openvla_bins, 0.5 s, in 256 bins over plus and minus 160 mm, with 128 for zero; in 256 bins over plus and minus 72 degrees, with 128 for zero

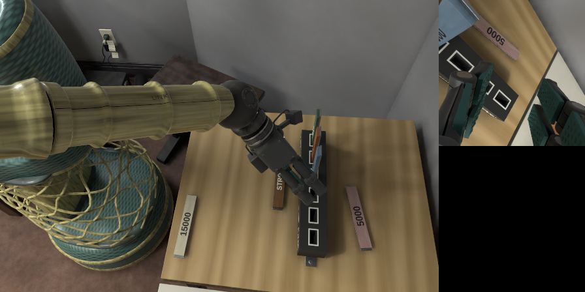R 176 77 745, 65 65 39, 14 40 -90, 50. Camera 850, -9 -52 -85

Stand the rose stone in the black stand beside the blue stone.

184 157 114 74 72 132 123
